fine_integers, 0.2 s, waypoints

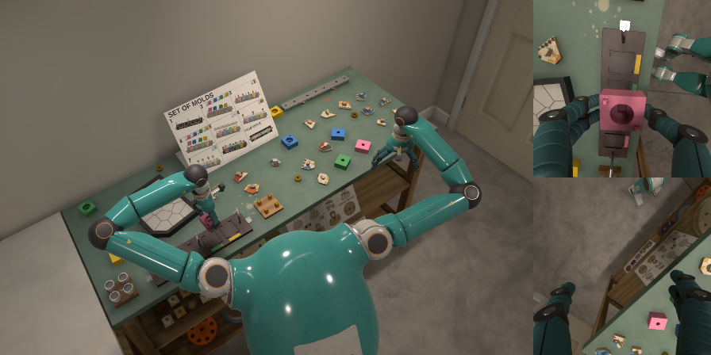R 335 -485 160, 0 0 -100, 50 86 0, 126, tips 0 -75 146, 12 74 147, -12 74 147. L 367 195 141, 1 -1 -100, -95 -31 0, 50, tips 0 34 145, 12 -33 146, -12 -33 146. Base. Camera -525 198 1354, 63 -15 -76, -32 -95 -7
33501,-48469,16008,-8167,-30306,-4,12610,0,-7492,14557,1151,7368,14672,-1152,7368,14672,36673,19522,14136,25388,-18425,213,4979,0,3368,14476,1151,-3325,14632,-1151,-3318,14609,0,0,0

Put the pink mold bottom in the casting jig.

33486,-48505,15991,-8159,-30334,89,12610,0,-7487,14560,1152,7360,14675,-1152,7360,14675,35274,25310,14336,25855,-17623,282,3564,0,781,13683,1152,-1162,14130,-1151,-1156,14106,0,-1,0
